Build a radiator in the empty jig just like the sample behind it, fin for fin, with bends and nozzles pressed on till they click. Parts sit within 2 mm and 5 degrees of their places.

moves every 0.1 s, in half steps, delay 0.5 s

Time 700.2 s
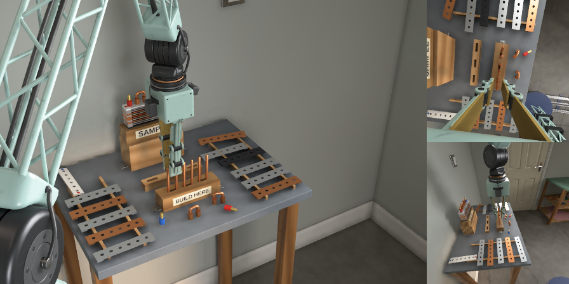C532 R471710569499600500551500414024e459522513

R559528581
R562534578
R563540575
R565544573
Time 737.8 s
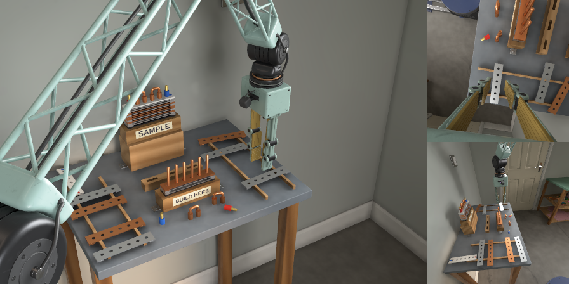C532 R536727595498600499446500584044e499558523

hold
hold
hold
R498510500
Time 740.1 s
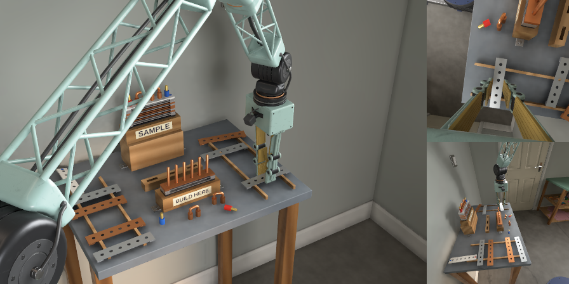C532 R537737595500600500446500584031e500564525

R439424478496502501500
R427436472
R419450470
R412460468497502503500
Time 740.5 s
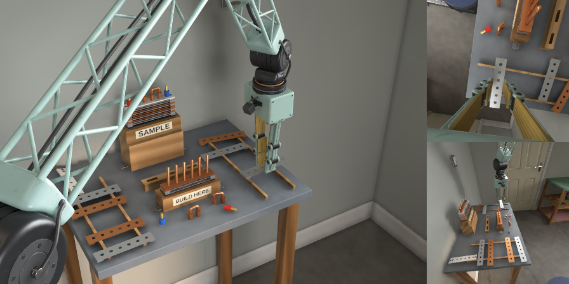C532 R535723595500600501446499584031e496551520

R408472467
R405478465497502503500
R405486465
R405492465
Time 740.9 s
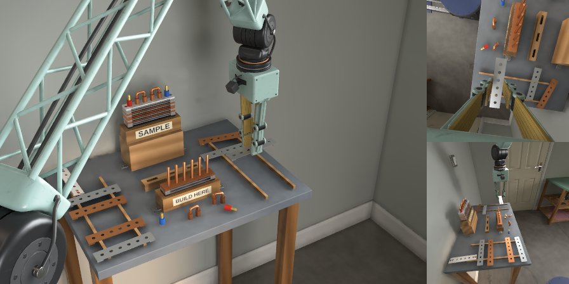C532 R522707590501600502447499585031e485535515

R408502467497502503500
R416512469
R443520479
R469522489
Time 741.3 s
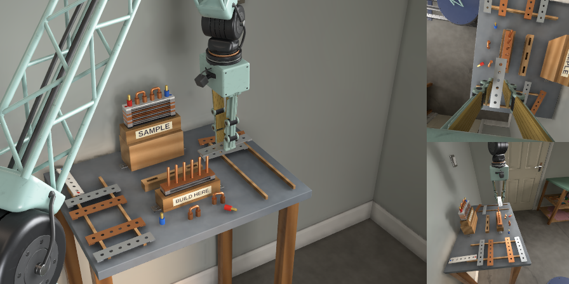C532 R502701582502600502448499586031e473524511

R488520495
R498514499
hold
hold
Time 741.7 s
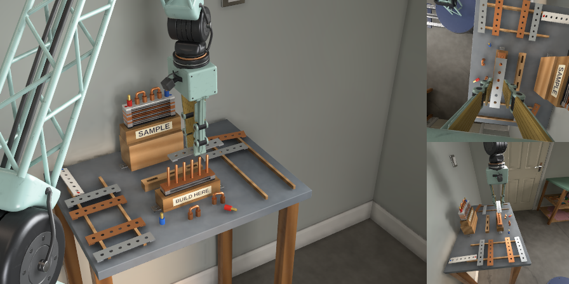C532 R483702576502600501449500586031e463520511

hold
R502510500499500502500
R502522501
R502532501499500502500
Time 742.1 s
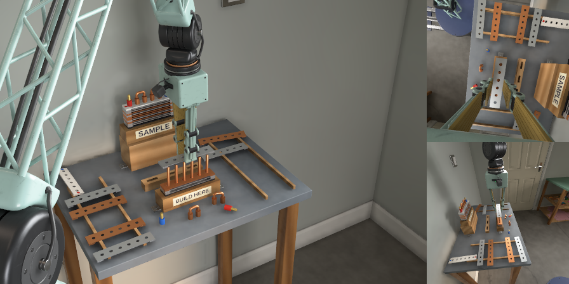C532 R481706575500600500449500586031e463522512

R500536500
R500548500
R498560500
R498552500
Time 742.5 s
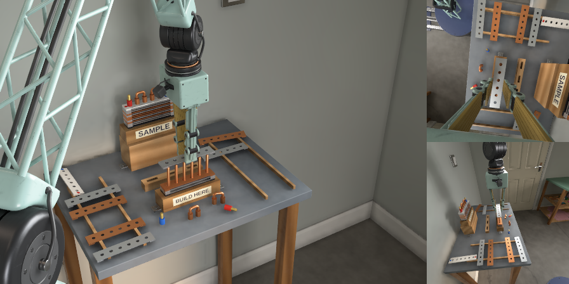C532 R481707575499600499449500586031e465524514

R500534500
R500514498
hold
hold
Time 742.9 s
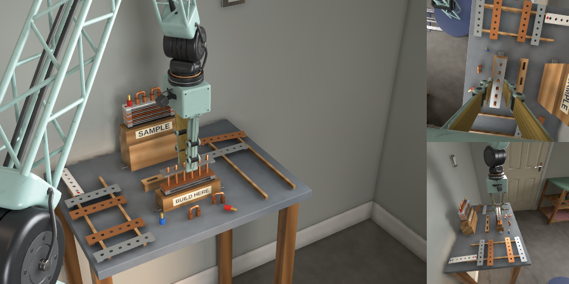C532 R481717575499600499449501586031e466532519

hold
R500500500498500500513
hold
R500500500500500500500
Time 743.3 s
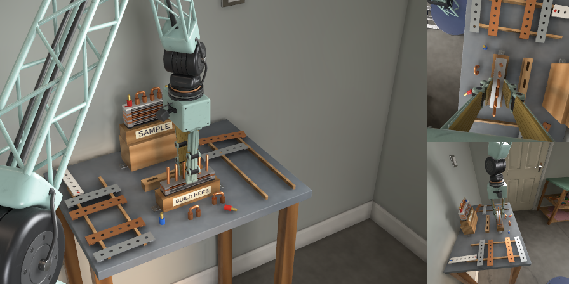C532 R481723575499600499449500586031e467534521

R500500500
R500498500
R500484502
R500464500
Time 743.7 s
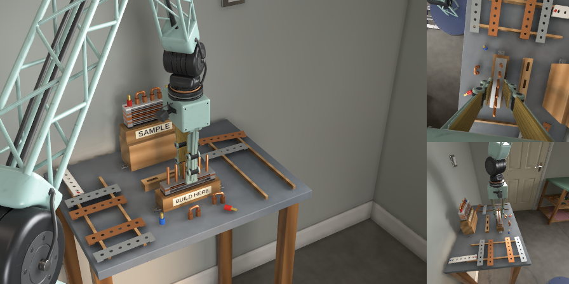C532 R481723575499600499449501586033e467535521

R493436498
R481418496
R454422490
R428442482
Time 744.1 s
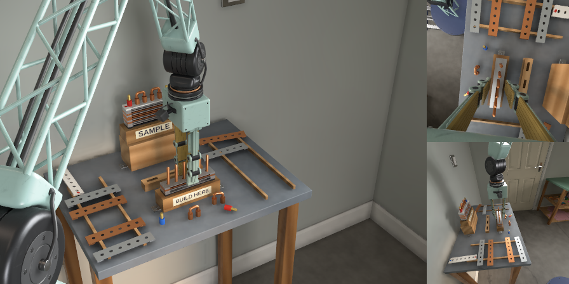C532 R481723575499600499449500586044e467534521

R408476479498502500500
R400502477
R400526477498500500500
R400536477
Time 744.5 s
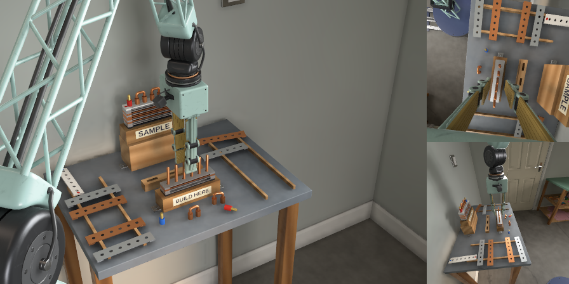C532 R478708574499600500449500586044e461522513

R404544476
R408550477500502502500
R410554478
R413556480
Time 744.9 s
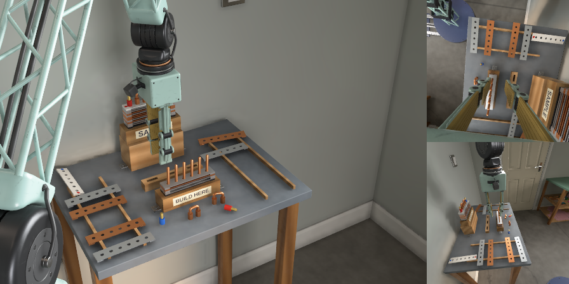C532 R459704570500600500450500587044e448518512

R419562480
R428564484500500502500
R452554489
R478540493
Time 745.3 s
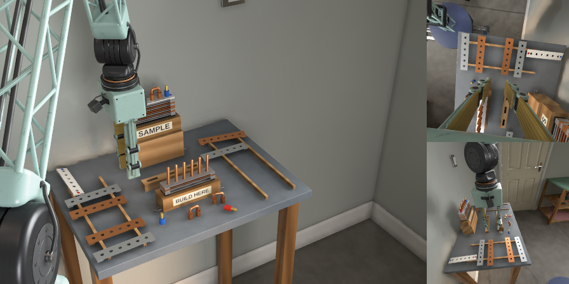C532 R438714565501600500451500587044e434523517

R493524496
R498514499
hold
hold
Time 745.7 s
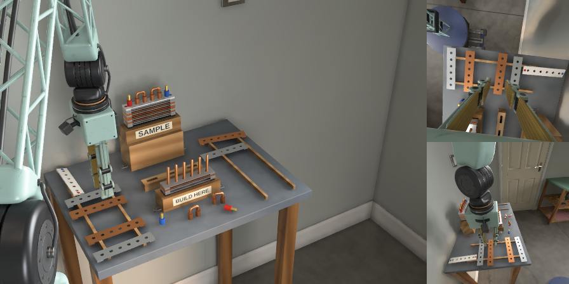C532 R422727561501600500451501587044e422532524

hold
R500510500
R500520500
R500524500
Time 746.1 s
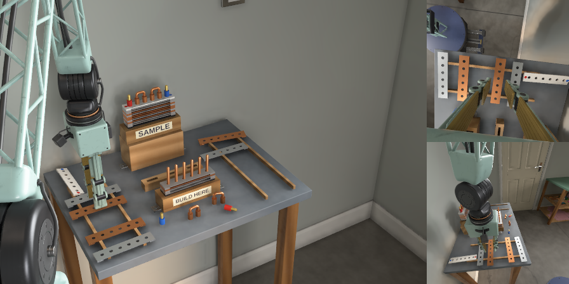C532 R420732560500600500451500587044e422535526

R500518500
R500512500
R500508500
hold
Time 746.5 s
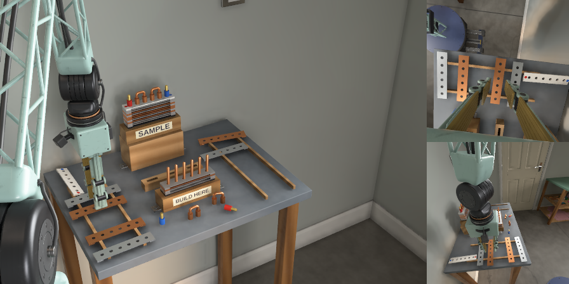C532 R420734560500600500451500587044e422536528

hold
R500500500500500500478
hold
hold
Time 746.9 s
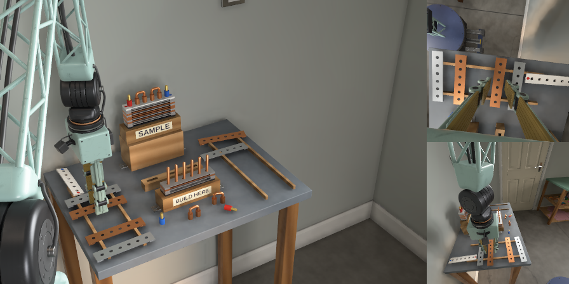C532 R420737560500600500451500587044e422539529

hold
R500498500
R500486500
R504468501
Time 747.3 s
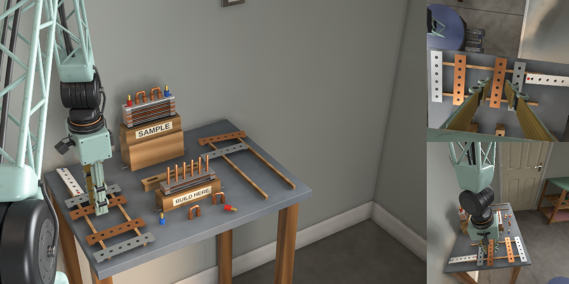C532 R420738560500600500451500587033e422539529

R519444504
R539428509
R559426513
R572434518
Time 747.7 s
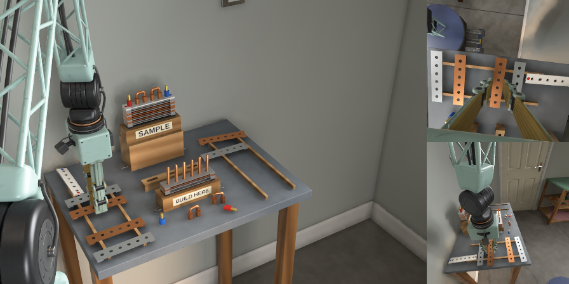C532 R420737560500600500451500587031e422538529

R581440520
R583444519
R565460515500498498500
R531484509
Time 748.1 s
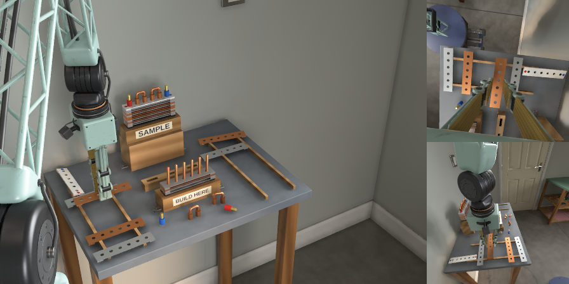C532 R428723562500600501451499587031e428527521

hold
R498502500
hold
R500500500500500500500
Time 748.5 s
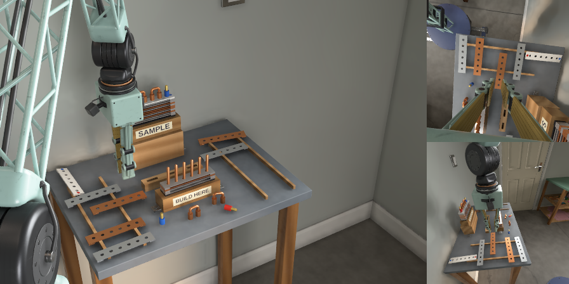C532 R444711566499600500450499587022e441520515

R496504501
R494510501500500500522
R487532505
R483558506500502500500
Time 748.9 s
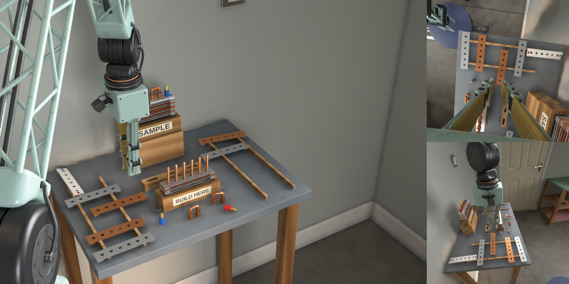C532 R445711566500600500450500587022e440520515

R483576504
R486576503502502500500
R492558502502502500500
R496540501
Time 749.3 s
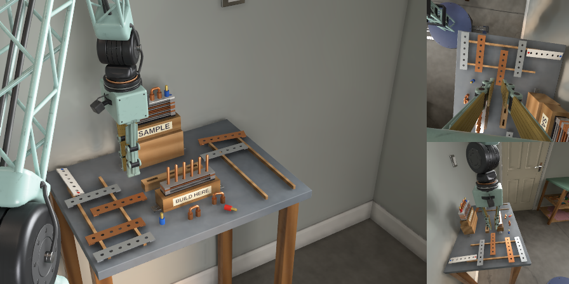C532 R443714567500600500450500587026e440522517

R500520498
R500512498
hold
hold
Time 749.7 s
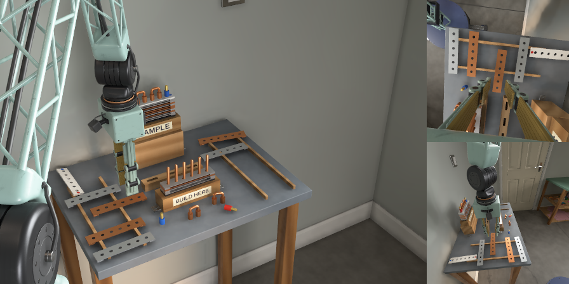C532 R440729568500600499451501587044e438534526

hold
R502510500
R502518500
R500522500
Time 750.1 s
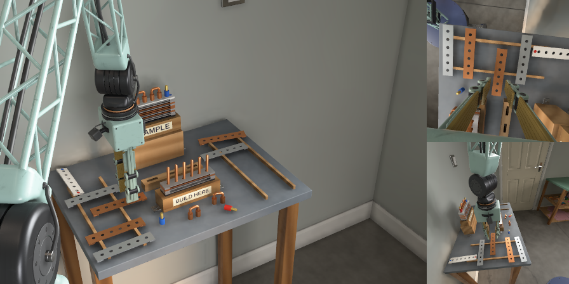C532 R440732567500600500452500588044e438537528

R500518500
R500514500
R500508500
R500502500
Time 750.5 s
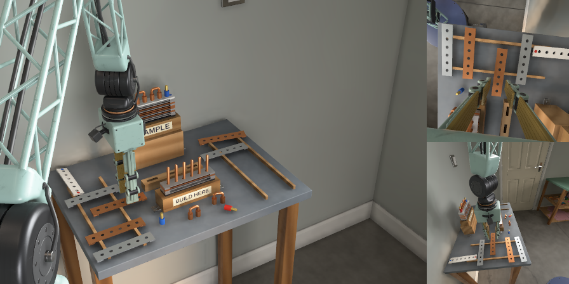C532 R440734567500600500452500588044e438538529

hold
hold
R500500500500500500478
hold
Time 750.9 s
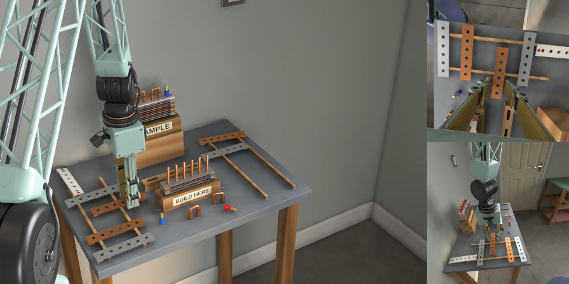C532 R440737567500600500452500588044e438541530

hold
hold
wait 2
R500498500
R500486500
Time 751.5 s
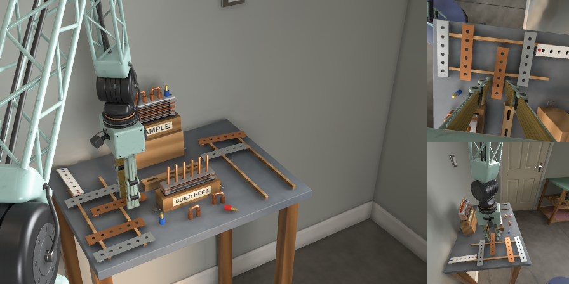C532 R440737567500600500452500588034e438541530

R500466500
R504438501
R511416502
R526406506
R542410511498498500500
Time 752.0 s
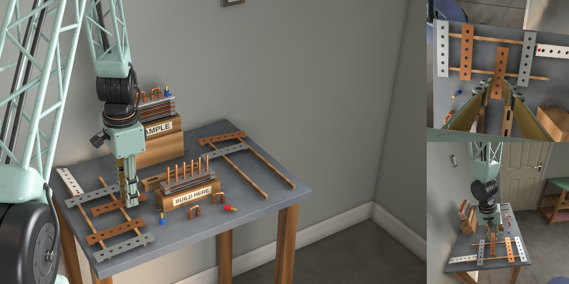C532 R440737567500600500452500588031e438540530

R559422515
R572434518
R583450521
R592462523500498498500
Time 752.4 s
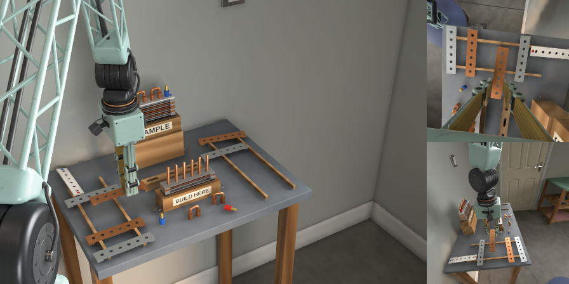C532 R442722568500600501452499587031e440527521

R598474524
R598484522
R594496523
R585506521
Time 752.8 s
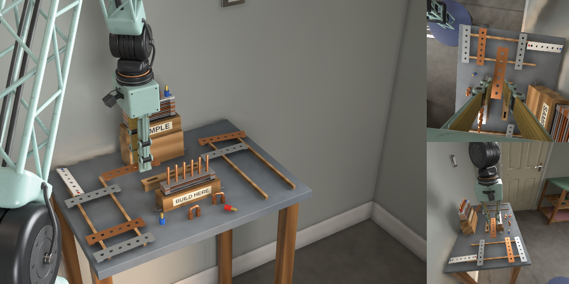C532 R455706571499600500451499587031e449519512

R561516514
R535522508
R511518503
R502512501
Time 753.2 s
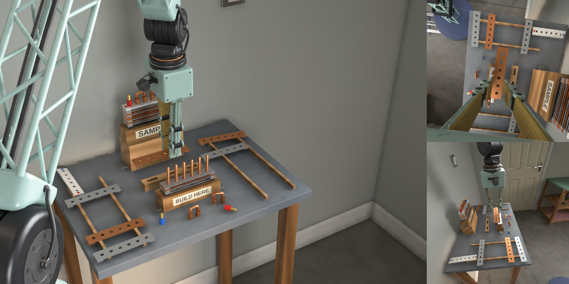C532 R476701576499600500450500586031e462520511

R500504498500498498500
hold
R498500500
hold
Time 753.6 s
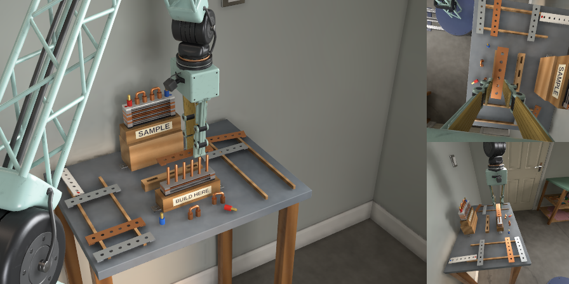C532 R488705578499600500450500587031e468524513

hold
hold
R502510501
R505520503498500500500
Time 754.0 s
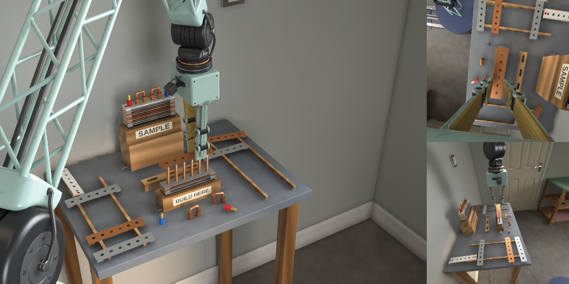C532 R488706578500600500449500586031e467525513

R503528503
R500534500
R500546500
R500552500
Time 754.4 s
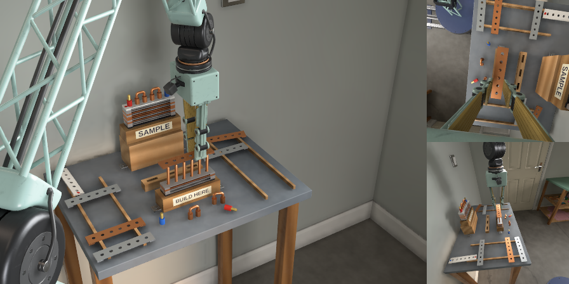C532 R488706578500600500449500586031e468525514

R500546498
R498530499
R498514500
R500504500
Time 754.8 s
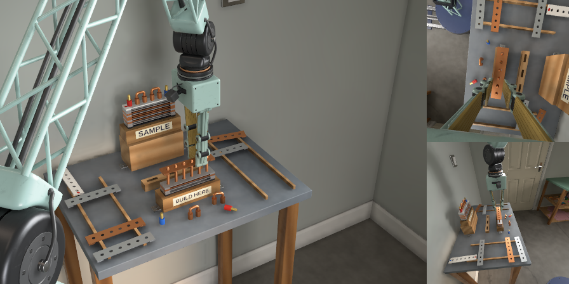C532 R488714579500600498449501586031e469531518

hold
hold
R500500500500500500513
hold
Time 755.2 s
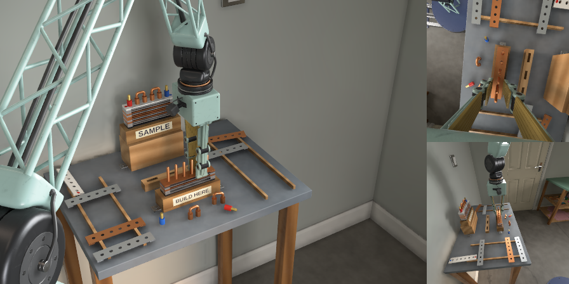C532 R488722579500600499449501586031e470536521

hold
hold
R500498500
R500484500
R498462499
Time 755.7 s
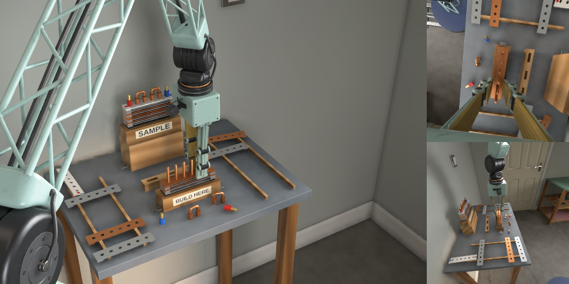C532 R488722579500600499449501586032e470536521

R492434492
R480416484
R457426467
R436450450
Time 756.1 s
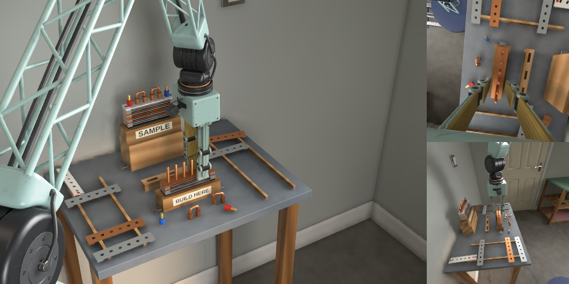C532 R488721579500600499449501586045e470535521

R421484437
R418508433
R418528433
R420536435499500502500
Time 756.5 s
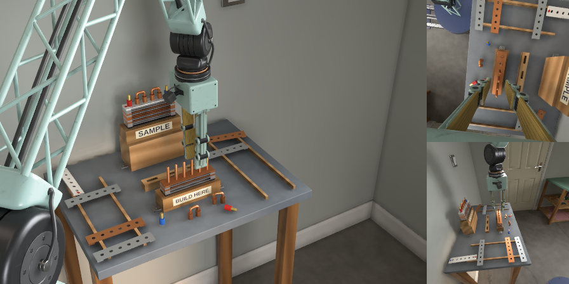C532 R485706576500600500449500586045e465522512

R420542435
R423548436
R425554438
R430556439
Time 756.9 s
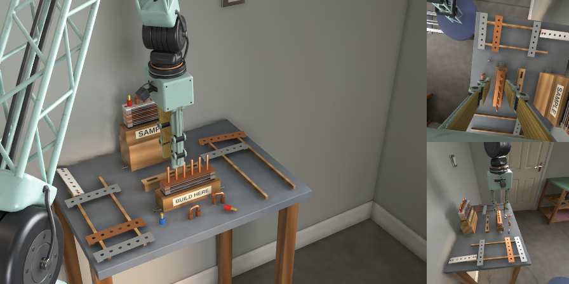C532 R468704563501600500449500586045e454515508

R433560444
R441564451
R461556466
R479542482
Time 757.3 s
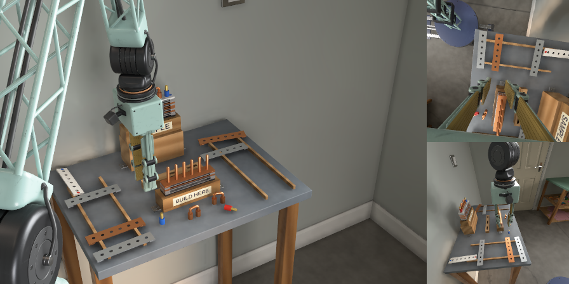C532 R451714549501600501449500586045e444518512

R494524491
R498512499500500500500
R500504502
hold
